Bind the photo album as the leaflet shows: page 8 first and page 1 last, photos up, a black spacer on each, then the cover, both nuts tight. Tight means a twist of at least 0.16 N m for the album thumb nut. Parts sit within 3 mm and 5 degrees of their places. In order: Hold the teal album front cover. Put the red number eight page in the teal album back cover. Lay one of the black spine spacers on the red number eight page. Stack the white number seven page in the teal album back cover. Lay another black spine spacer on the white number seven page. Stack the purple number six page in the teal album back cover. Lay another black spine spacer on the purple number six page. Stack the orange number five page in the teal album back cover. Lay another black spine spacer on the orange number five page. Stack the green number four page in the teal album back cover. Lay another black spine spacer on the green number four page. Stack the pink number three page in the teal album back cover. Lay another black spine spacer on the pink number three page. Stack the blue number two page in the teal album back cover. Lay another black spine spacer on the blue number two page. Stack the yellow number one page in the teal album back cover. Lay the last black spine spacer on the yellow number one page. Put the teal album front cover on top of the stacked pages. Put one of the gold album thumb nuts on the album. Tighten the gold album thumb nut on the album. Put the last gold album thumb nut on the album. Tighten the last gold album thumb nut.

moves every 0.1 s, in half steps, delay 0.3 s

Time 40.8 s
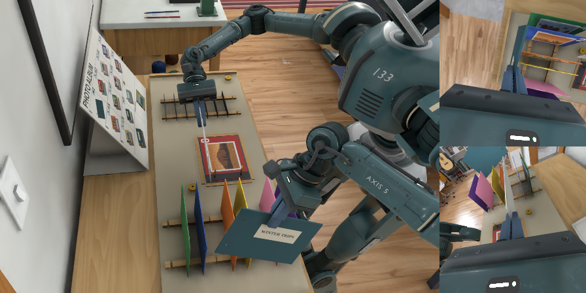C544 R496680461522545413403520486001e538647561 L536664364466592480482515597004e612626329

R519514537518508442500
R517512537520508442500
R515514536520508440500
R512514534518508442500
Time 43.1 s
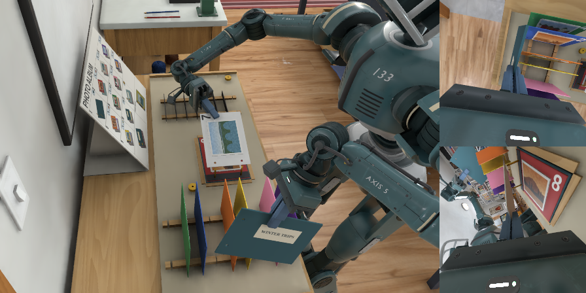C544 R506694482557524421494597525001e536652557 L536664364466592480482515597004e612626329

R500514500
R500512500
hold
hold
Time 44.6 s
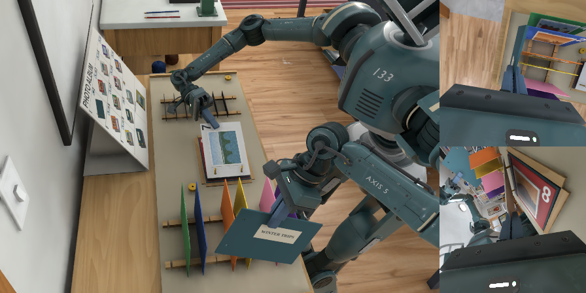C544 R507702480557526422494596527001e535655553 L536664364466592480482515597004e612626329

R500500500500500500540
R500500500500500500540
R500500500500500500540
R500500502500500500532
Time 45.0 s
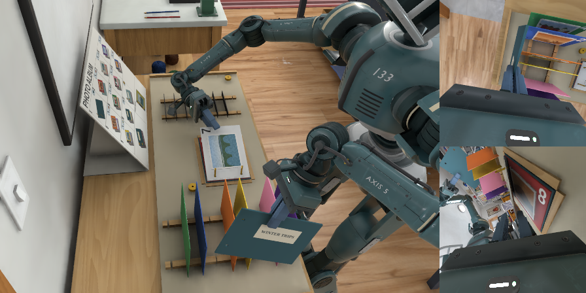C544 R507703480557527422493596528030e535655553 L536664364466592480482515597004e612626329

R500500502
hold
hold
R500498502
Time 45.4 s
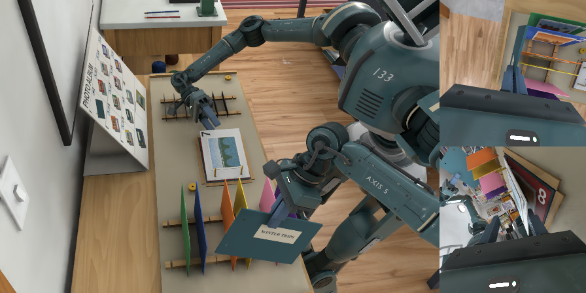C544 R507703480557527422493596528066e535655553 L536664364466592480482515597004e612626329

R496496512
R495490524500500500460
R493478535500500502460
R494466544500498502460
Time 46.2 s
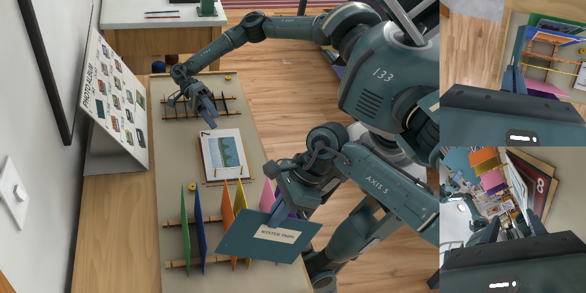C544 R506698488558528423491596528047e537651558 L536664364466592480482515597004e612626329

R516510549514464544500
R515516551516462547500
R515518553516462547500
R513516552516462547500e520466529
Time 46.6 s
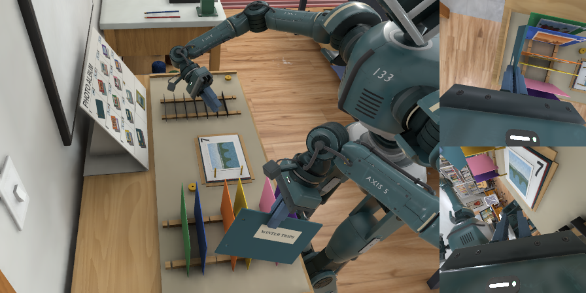C544 R508694498561549438463587531018e538644563 L536664364466592480482515597004e612626329

R509514550516462547500e524472530
R509514550516462547500e530480532
R509516552514462546500
R507512549514462546500
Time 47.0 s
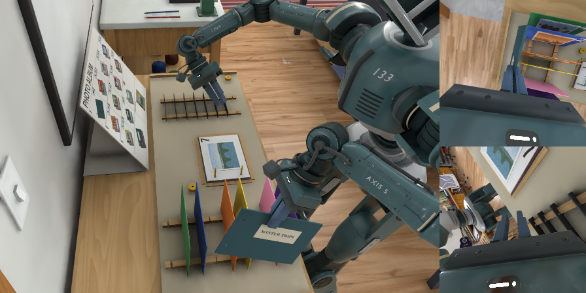C544 R511698509553576463427563524018e543637570 L536664364466592480482515597004e612626329

R507512549516462547500
R506512547516464547500
R504516543513466540500
R503520535510472534500
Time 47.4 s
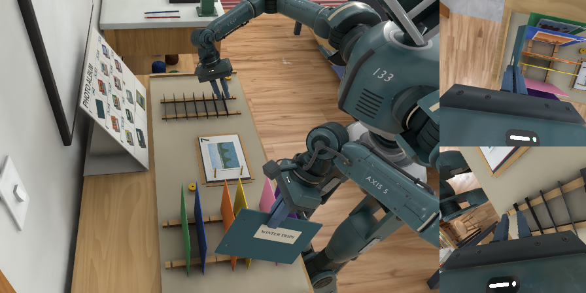C544 R513701520529595485405530505018e553635578 L536664364466592480482515597004e612626329

R503528523507482521500
R501528510505492509500
R499518504502498502500
R500506500
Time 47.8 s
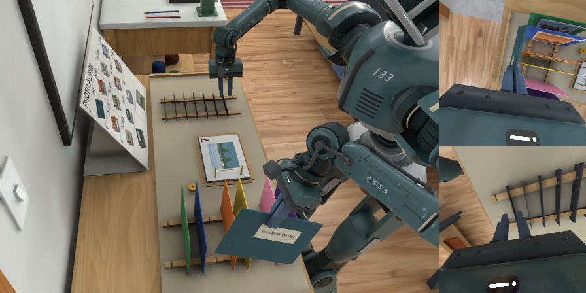C544 R514705529502600498401502483018e562634584 L536664364466592480482515597004e612626329

hold
hold
hold
R500512500
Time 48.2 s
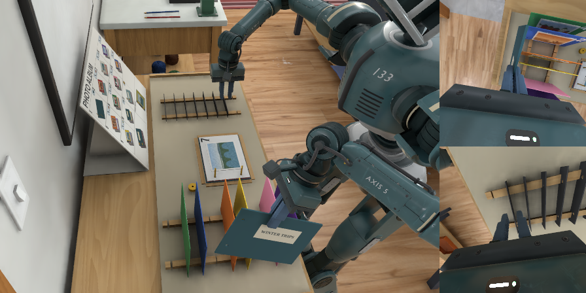C544 R514708530500600500402500481018e562635584 L536664364466592480482515597004e612626329

R500522502
R500528502
R500526500
R500516500
R500508500
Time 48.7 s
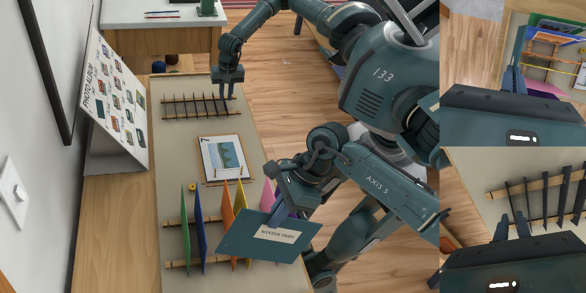C544 R514712530500600500402500481018e561636583 L536664364466592480482515597004e612626329

hold
hold
R500498500500500500482
hold
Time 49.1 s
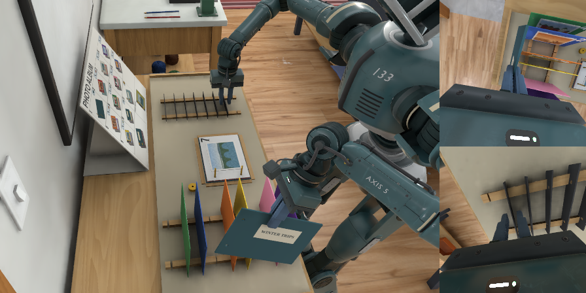C544 R514715530500600500402500481018e560636583 L536664364466592480482515597004e612626329

hold
hold
hold
hold
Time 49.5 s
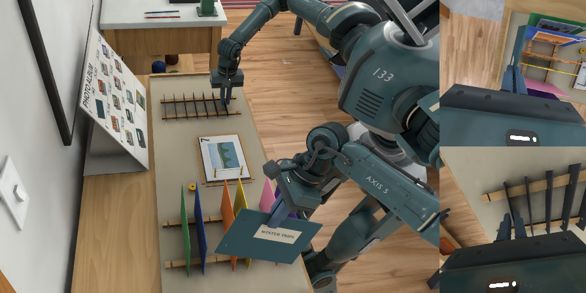C544 R514715530500600500402500481002e560636583 L536664364466592480482515597004e612626329

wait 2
R500482500
R500462498500502500500
R500450484497510495500
R501450466492518487500
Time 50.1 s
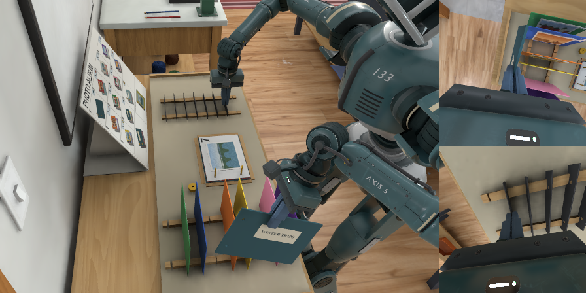C544 R514713530500600500402500482001e561636583 L536664364466592480482515597004e612626329

R502466444485530478500
R502484426480540471500
R501492415478546467500e454500469
R502496411476546466500
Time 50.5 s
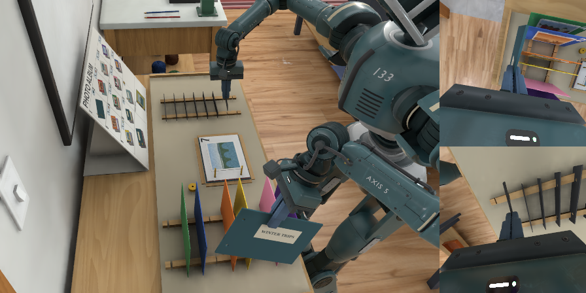C544 R514703523509599493400509495001e558635582 L536664364466592480482515597004e612626329

R502496409476546468500
R504496412476548466500
R502494413476548466500
R502496413476546468500
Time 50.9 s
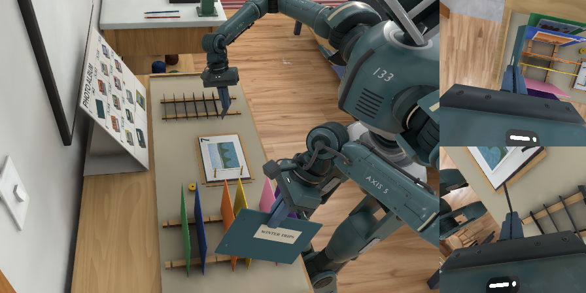C544 R515702503527591469410535525001e548636575 L536664364466592480482515597004e612626329

R502496411476546468500
R502494409476548466500e484518482
R502494411476548466500
R500494413476546468500
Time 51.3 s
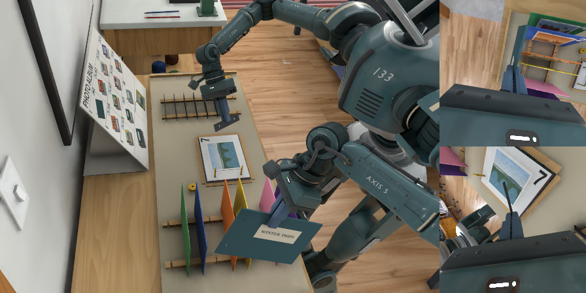C544 R515701483532575443436562545001e544641570 L536664364466592480482515597004e612626329

R501494415478544471500
R501496415480544471500
R504506426483534477500
R506514442490520486500
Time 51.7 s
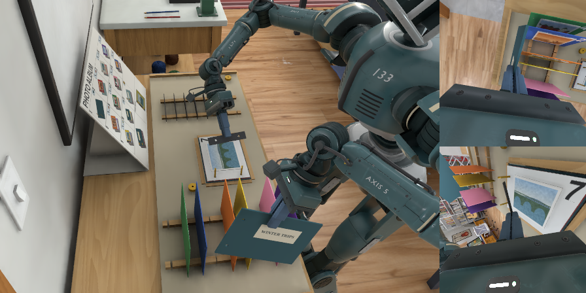C544 R515700464525556421471582549001e541646566 L536664364466592480482515597004e612626329

R506516458495510495500
R506516471
R504512484
hold
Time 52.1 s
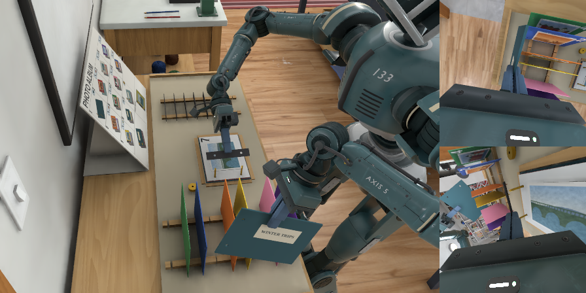C544 R516702451516546413491589545001e539652561 L536664364466592480482515597004e612626329

hold
hold
R500500500
hold
hold
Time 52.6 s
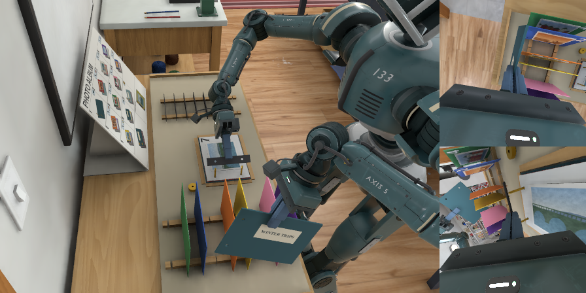C544 R516703449515546413490589545001e538653559 L536664364466592480482515597004e612626329

R501500492
R502502482
R503506480
R502508482
R501512490
R501516496500502500500
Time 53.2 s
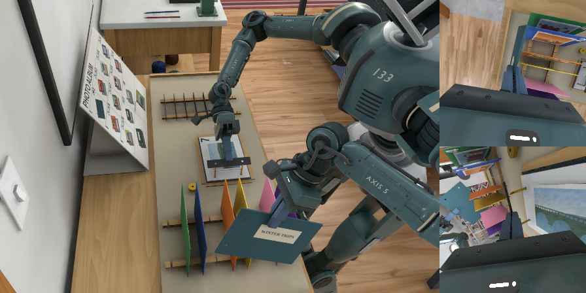C544 R516704446516546413490589545001e537654557 L536664364466592480482515597004e612626329

R500514500
R500512500
R500512500
hold
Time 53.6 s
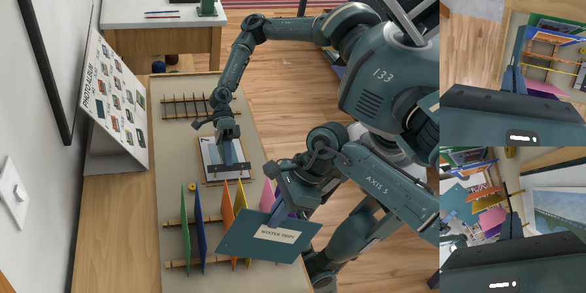C544 R516707444515546413491589545001e536655556 L536664364466592480482515597004e612626329

hold
hold
hold
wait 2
R500506500
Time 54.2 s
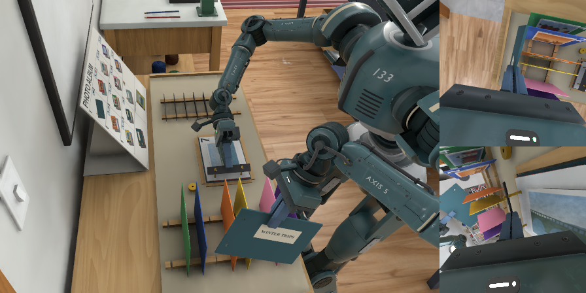C544 R516708444515546413491589545001e536656556 L536664364466592480482515597004e612626329

R500514500502500500500
R500522500504500501500
R500528500
R502526500504500499500
R502518500504500499510
R502512500504500501507
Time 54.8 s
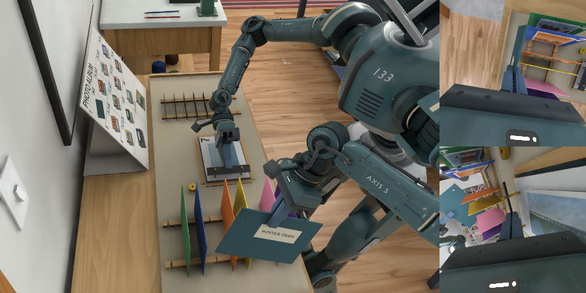C544 R516710444515547413490588546001e537657555 L536664364466592480482515597004e612626329

hold
hold
hold
R497492508
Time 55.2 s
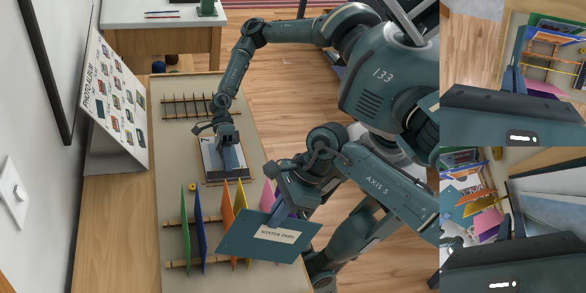C544 R516713444515548414491588547006e536658554 L536664364466592480482515597004e612626329

R496482516500500500514
R497464522500498502500
R501448522499496506500
R508446513496492516500
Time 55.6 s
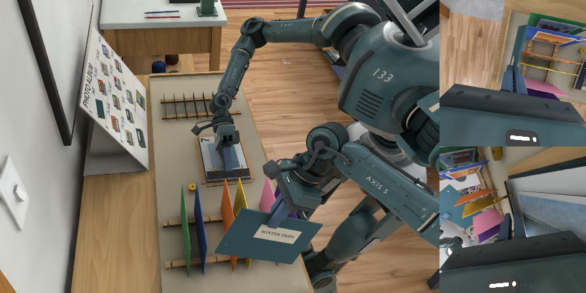C544 R516712445515549414490587548007e537656556 L536664364466592480482515597004e612626329

R518452500493486525500e504472517
R528468488491480537500e501486506
R537480479489474549500
R542488475489472553500
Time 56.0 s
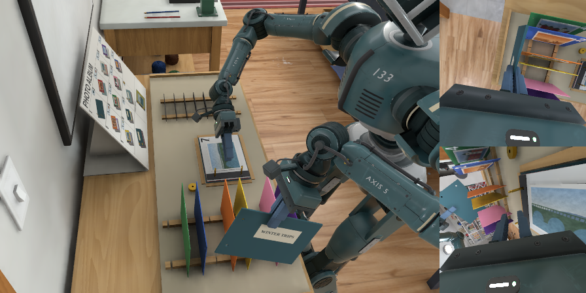C544 R517701449514548414480587545020e538650561 L536664364466592480482515597004e612626329

R542488473489472553500
R542490473489472553500
R542490475487472553500
R544490476487472553500
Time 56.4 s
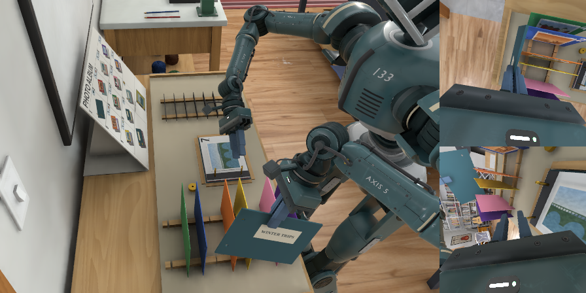C544 R525697444514547413442575531020e538650560 L536664364466592480482515597004e612626329

R544488474489472553500
R542488473489472553500
R542490473489472553500e481486477
R540494471489474549500e478486471
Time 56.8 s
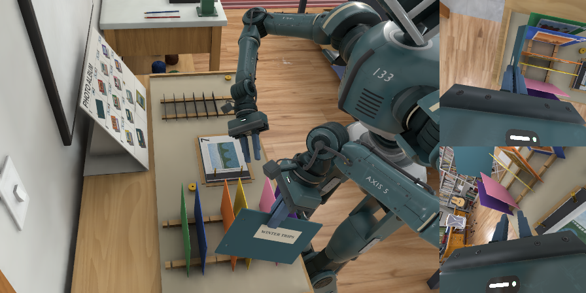C544 R535694438514545412412546510020e536650558 L536664364466592480482515597004e612626329

R537498469490478541500
R527506461492486527500
R518514458496492514500
R508512473
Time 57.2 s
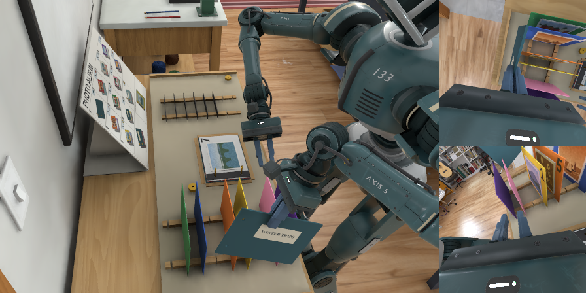C544 R544693432515543411401509488020e532649551 L536664364466592480482515597004e612626329

R501504490500500502500
R500502498
hold
hold
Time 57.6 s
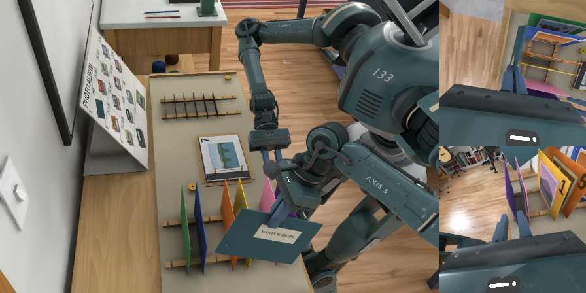C544 R547695425515543411402499483020e531655546 L536664364466592480482515597004e612626329

hold
R502506486
R506512471
R507516461
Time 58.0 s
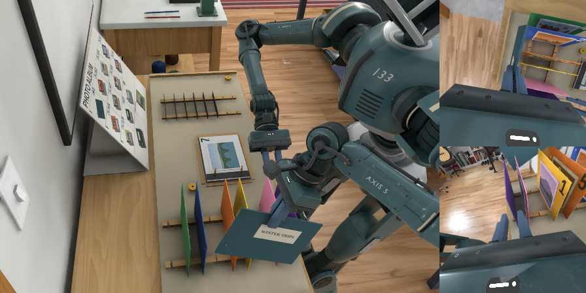C544 R547695425515543411402499483020e531656546 L536664364466592480482515597004e612626329

R507518461
R506514471
R502508484e500510484
Re499500494
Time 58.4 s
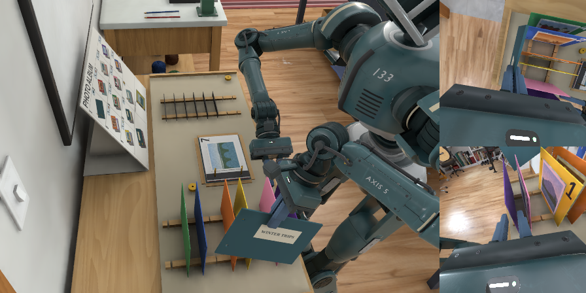C544 R548698417515543411402499483020e531663539 L536664364466592480482515597004e612626329

R500502500
hold
R500500500500500500480
hold
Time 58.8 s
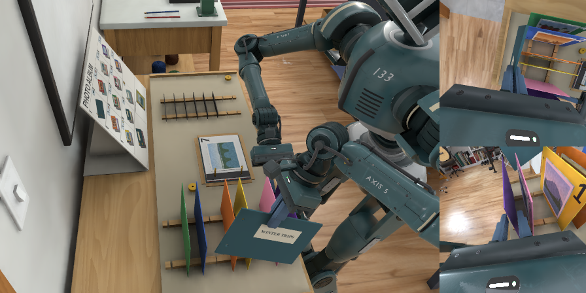C544 R549699415515543411402499483020e531664537 L536664364466592480482515597004e612626329

hold
hold
hold
hold
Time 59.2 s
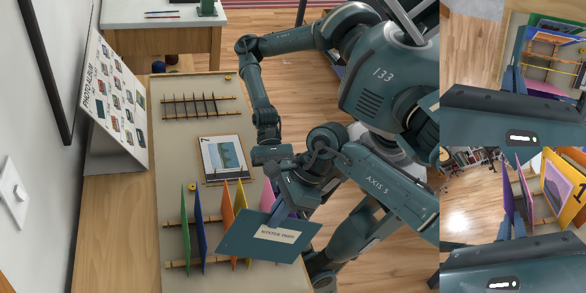C544 R549699415515543411402499483002e531664537 L536664364466592480482515597004e612626329

hold
R501484504
R500464512
R495444534500500500500
R490434557e494430558
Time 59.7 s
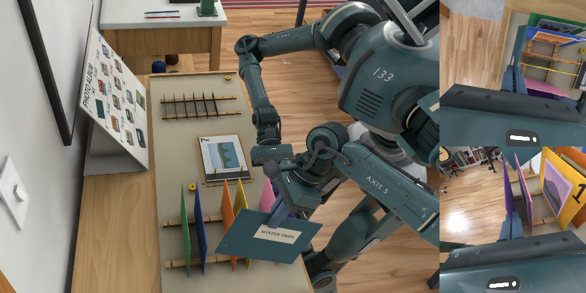C544 R548698415515543411401498483001e531664537 L536664364466592480482515597004e612626329

R483438582e506408577
R478448600e529414599
R477466608500500500500e560456609
R479480612e584490610
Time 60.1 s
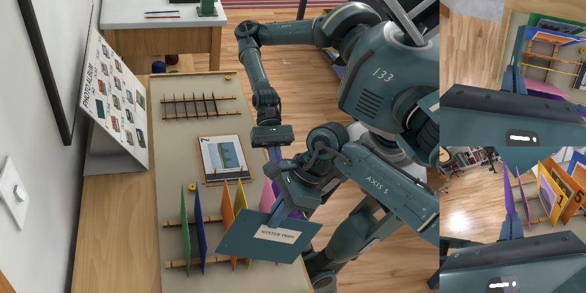C544 R547685428515543411401498483001e531650550 L536664364466592480482515597004e612626329

R479494612501500496500e592498595
R475502610501500490500e590490581
R471506591507502481500e567486556
R468508570510504469500e537488527
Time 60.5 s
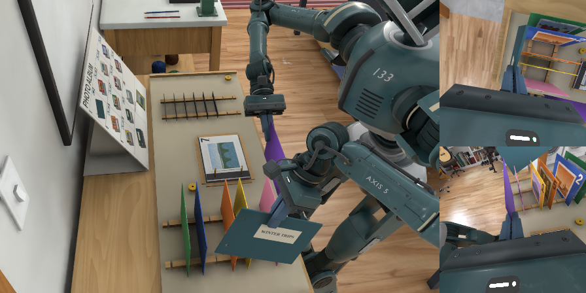C544 R542680452515543411401499483001e548644573 L536664364466592480482515597004e612626329

R465510552514506456500
R461512537517508446500
R460514529518508440500
R458514527518508440500
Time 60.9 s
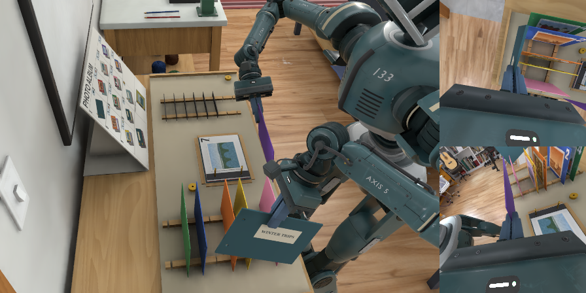C544 R536681469522545414404523487001e557641581 L536664364466592480482515597004e612626329

R458512525518508442500
R454512524520508442500
R452514524520508442500
R450516523518508442500
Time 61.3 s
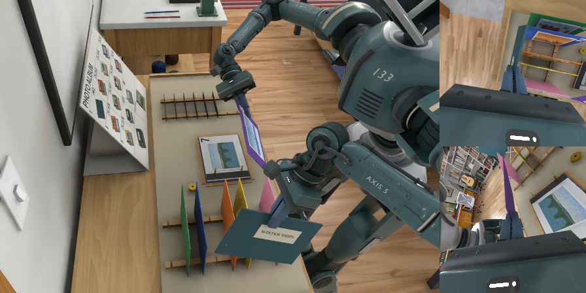C544 R526684475538543418424565499001e551644576 L536664364466592480482515597004e612626329

R450516523518508442500
R450518523520508444500e462510456
R453520520517508450500
R457520516514506456500
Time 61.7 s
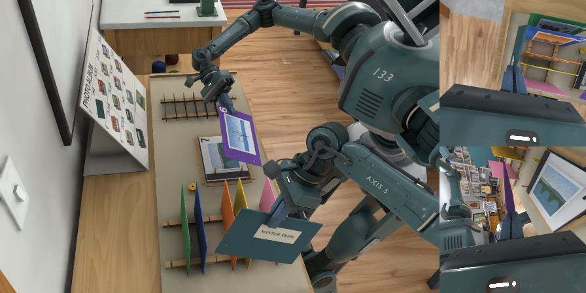C544 R515687481551534421460591513001e543647568 L536664364466592480482515597004e612626329

R474524513510504471500
R487522504504502486500
R496516501
hold
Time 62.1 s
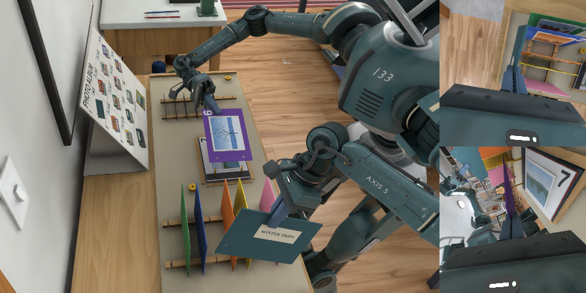C544 R507692485557524422492597524001e537650559 L536664364466592480482515597004e612626329

R500502500
hold
hold
hold
